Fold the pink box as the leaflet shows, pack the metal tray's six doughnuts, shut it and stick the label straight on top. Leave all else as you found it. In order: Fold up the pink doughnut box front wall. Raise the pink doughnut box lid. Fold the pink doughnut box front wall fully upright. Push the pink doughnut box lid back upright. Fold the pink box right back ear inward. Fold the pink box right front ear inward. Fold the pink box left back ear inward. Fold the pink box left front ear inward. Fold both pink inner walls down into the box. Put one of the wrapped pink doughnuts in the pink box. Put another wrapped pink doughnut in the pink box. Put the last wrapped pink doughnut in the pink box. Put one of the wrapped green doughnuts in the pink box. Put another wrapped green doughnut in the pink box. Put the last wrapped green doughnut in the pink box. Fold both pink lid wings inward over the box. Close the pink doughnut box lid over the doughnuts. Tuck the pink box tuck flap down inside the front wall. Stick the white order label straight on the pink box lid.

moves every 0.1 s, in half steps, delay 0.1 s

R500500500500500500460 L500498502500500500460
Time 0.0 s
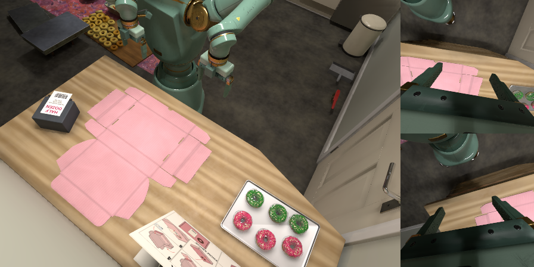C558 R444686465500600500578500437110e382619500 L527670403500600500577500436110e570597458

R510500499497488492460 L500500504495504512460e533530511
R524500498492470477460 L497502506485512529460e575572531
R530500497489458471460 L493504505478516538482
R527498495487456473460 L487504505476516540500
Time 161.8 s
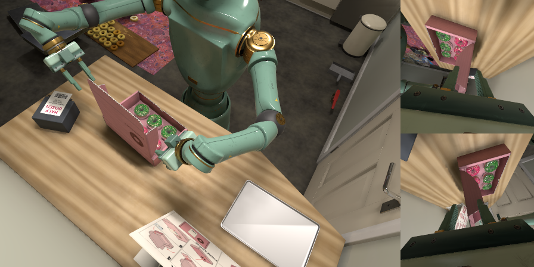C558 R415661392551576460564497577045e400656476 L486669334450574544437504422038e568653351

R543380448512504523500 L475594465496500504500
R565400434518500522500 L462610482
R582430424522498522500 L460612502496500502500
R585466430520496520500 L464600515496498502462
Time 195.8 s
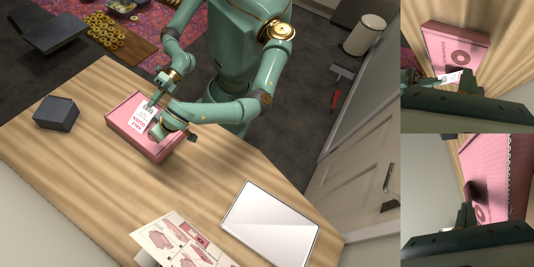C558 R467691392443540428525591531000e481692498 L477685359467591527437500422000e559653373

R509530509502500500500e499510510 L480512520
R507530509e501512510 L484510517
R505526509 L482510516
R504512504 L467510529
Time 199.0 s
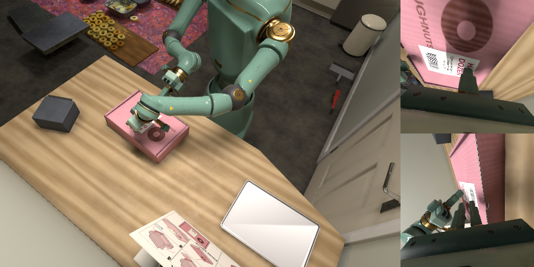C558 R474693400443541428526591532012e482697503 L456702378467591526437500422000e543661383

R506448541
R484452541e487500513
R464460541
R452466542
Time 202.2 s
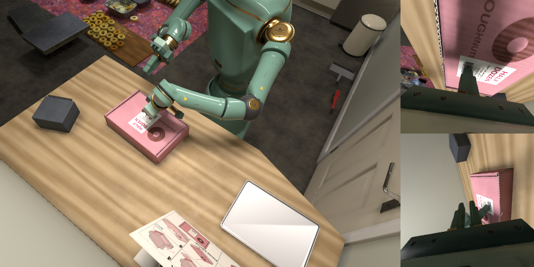C558 R461674421443541429525591532012e475698513 L467703393467590526438500422000e557665376

hold
L502474500
L509442495
L532426477
L558430457
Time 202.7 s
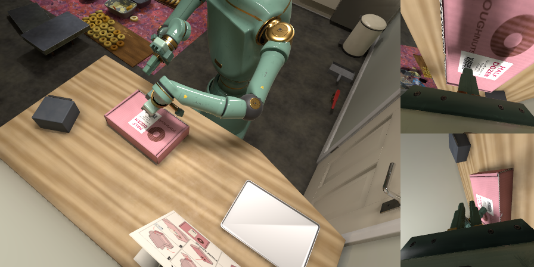C558 R461674421443541429525591532012e475698513 L468697392467591526438500422000e557662375

L576440445
L582450442
L582454440
L580454439
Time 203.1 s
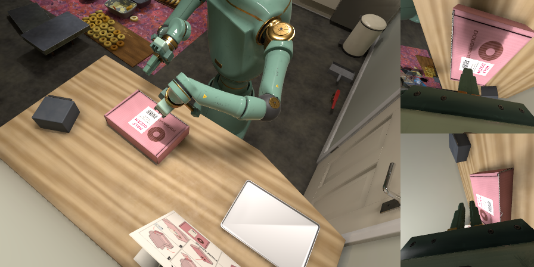C558 R461674421443541429525591532012e475698513 L483684381467591526438500422000e571655369

L574458445
L561466456
L537482473
L513494491
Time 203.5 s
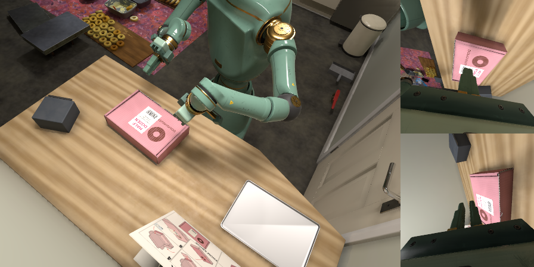C558 R461674421443541429525591532012e475698513 L499675369467590526438500422000e584650367

hold
hold
R502498500500500500540 L500498500500500500540
R502498500500500500540 L500498500500500500540
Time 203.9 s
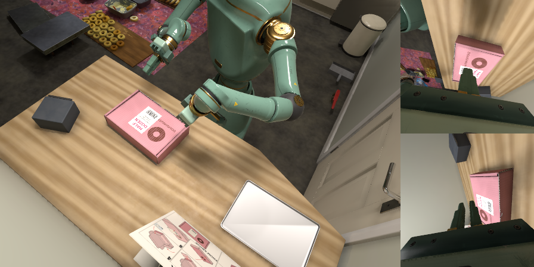C558 R461674421443541429525591532012e475698512 L500674368467591527438500422002e585649366

R500498502500500500540 L500500502500500500540
R500498502500500500539 L502500502500500500540
hold
hold
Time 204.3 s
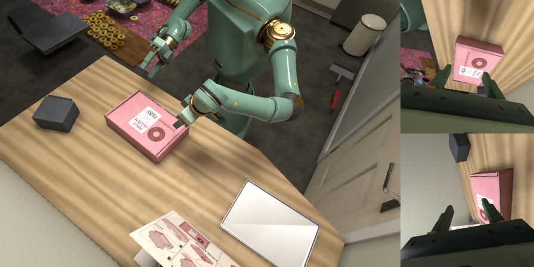C558 R461674421443541429525591532080e475698512 L500674368467591527438500422080e585649366

hold
hold
hold
hold
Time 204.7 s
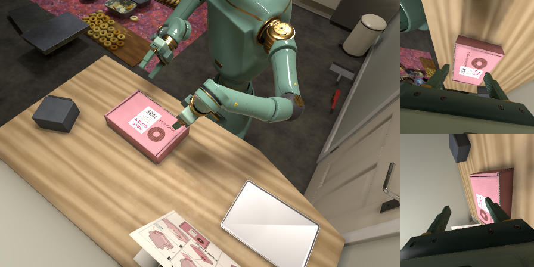C558 R461674421443541429525591532080e475698512 L500674368467591527438500422080e585649366

hold
hold
hold
hold
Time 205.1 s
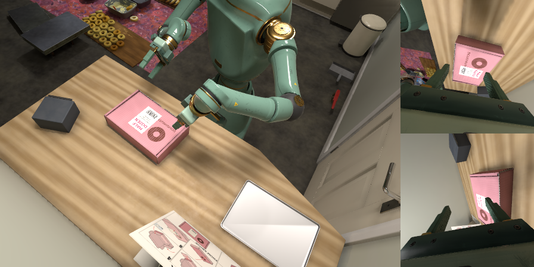C558 R461674421443541429525591532080e475698512 L500674368467591527438500422080e585649366

done
